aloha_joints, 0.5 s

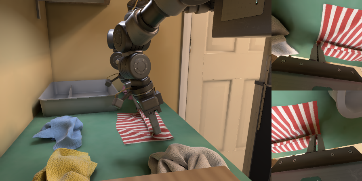R joints 82 7 -120 73 -66 19 -24, 475 -125 41, -34 -1 -94, 1 -100 0, 7. L joints 82 9 -119 77 -65 17 -21, 462 122 40, -34 -1 -94, 1 -100 0, 2. Torso joints 789. Base. Camera 623 668 301, -17 -96 -24, -99 17 0
[1.424, 0.153, -2.077, 1.337, -1.142, 0.301, -0.366, 0.01, 1.430, 0.128, -2.099, 1.269, -1.152, 0.338, -0.423, 0.07, 0.789, 0.000, 0.000, 0.000]

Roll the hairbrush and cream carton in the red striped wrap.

[1.419, 0.140, -2.087, 1.295, -1.140, 0.316, -0.390, 0.03, 1.428, 0.115, -2.108, 1.232, -1.152, 0.354, -0.443, 0.04, 0.789, 0.000, 0.000, 0.000]
